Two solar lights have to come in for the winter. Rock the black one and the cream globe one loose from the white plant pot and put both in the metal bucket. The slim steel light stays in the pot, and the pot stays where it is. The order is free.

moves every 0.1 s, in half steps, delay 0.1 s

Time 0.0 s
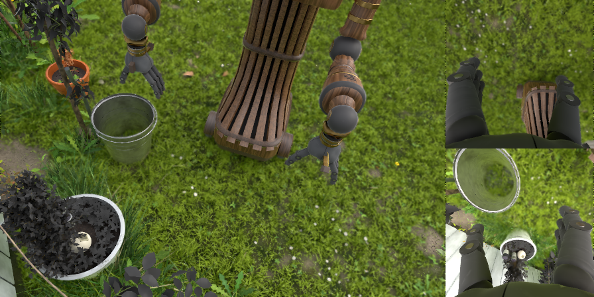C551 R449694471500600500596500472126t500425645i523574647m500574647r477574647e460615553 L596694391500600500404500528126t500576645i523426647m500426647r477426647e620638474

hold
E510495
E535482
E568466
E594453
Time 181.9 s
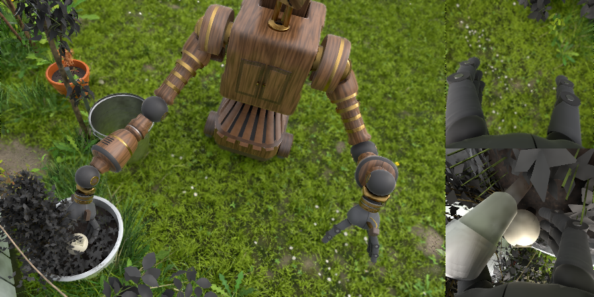C551 R405771353482576438574552542067t500458645i523540646m500543646r477544647e461713460 L629725340486585450404500528126t500576645i523426647m500426647r477426647e668723434

Rt500497500
Rt500495500i500504499m500504500r500502499
R505508496t500492501i500507500m500505501r500503500
R503510495t500491501i500508500r500502500
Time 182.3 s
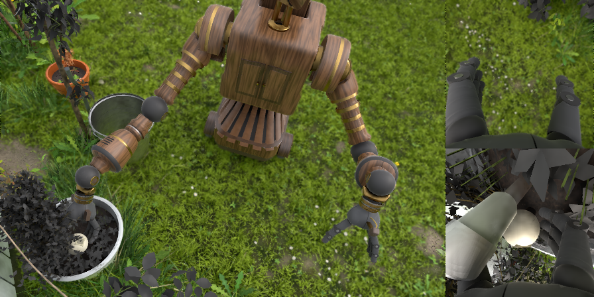C551 R405771353482576438574552542070t500457645i523543646m500544647r477545646e461713460 L629725340486585450404500528126t500576645i523426647m500426647r477426647e668723434

R505510493i500508500m500505501
R505510493t500491500m500505500
R505510493i500507499
Rt500490499m500505499
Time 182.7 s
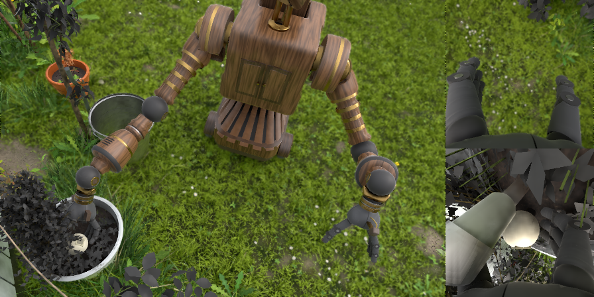C551 R405772353482576438574552542071t500456645i523544647m500545647r477546646e461713460 L629725340485585450404500528126t500576645i523426647m500426647r477426647e668723434

Rt500489499
Ri500508499
Rt500499500i500499500m500499499r500495500
Rt500504500i500496500m500496499
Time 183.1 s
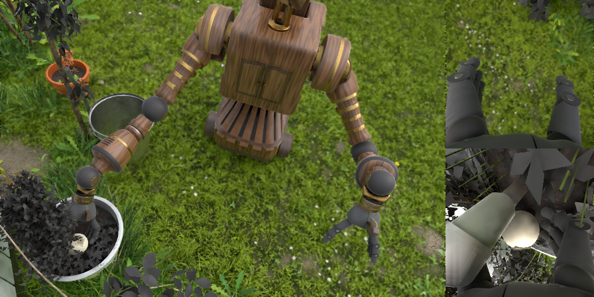C551 R405772353482576438574552542070t500456645i523543646m500544647r477545646e461713460 L629725340486585450404500528126t500576645i523426647m500426647r477426647e668723434

Rt500505500i500495500m500496500r500495500
Rt500505500i500495500m500495500r500495500
Rt500505500i500495500m500495500r500495500
Rt500501500i500495500m500501500r500500501
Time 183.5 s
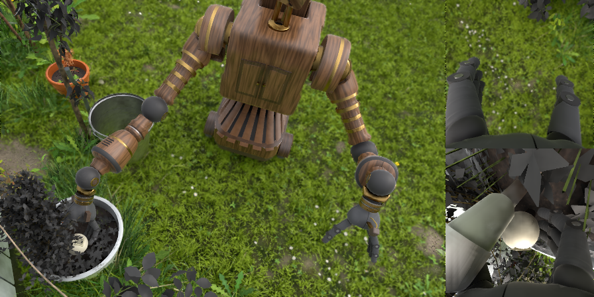C551 R404772353482576438574552542064t500457645i523537646m500539647r477541646e461712460 L629725340486585450404500528126t500576645i523426647m500426647r477426647e668723434

Ri500495500m500501500
Ri500495500r500501500
Ri500495500
Ri500495500
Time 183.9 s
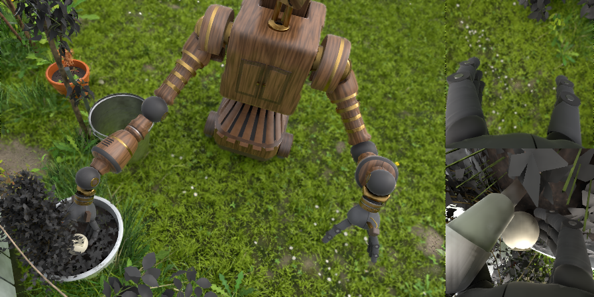C551 R405772353482576438574552542065t500457645i523531646m500540647r477542647e461712460 L629725340486585450404500528126t500576645i523426647m500426647r477426647e668723434

Ri500495500
Ri500495500
Ri500495500
Ri500496500
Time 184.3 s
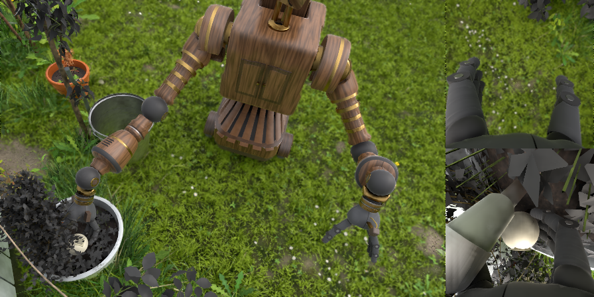C551 R405772353482576438574552542065t500457645i523524646m500540647r477542647e461712460 L629725340486585450404500528126t500576645i523426647m500426647r477426647e668723434

Ri500496500
Ri500496500
Ri500496500
Ri500495500
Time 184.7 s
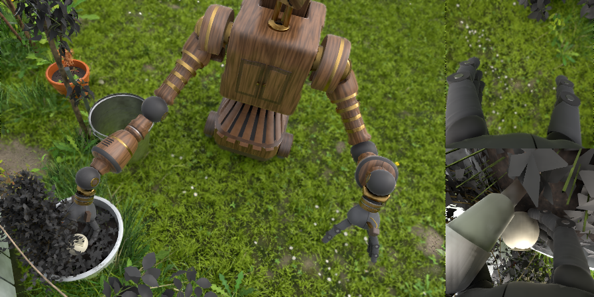C551 R405772353482576438574552542065t500457645i523521647m500540647r477542647e461712460 L629725340486585450404500528126t500576645i523426647m500426647r477426647e668723434

Rt500505500i500499500m500498500r500498500
Rt500513499i500497499m500494500r500494500
Rt500520497i500494498m500490499r500489499
R506504498502498499500t500521496i500493497m500490499r500489499
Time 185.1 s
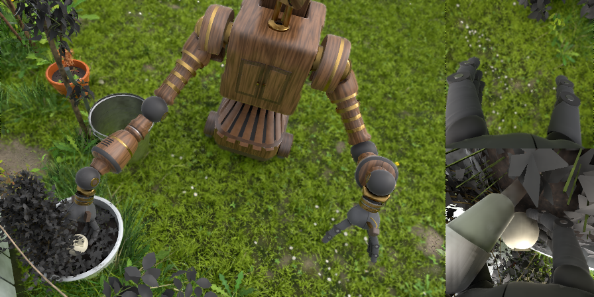C551 R404772353482576438574552542062t500459645i523519646m500538647r477541647e461712459 L629725340486585450404500528126t500576645i523426647m500426647r477426647e668723434

Rt500522496i500492498m500489499r500487499
Rm500488498r500486498
Rm500487498
hold
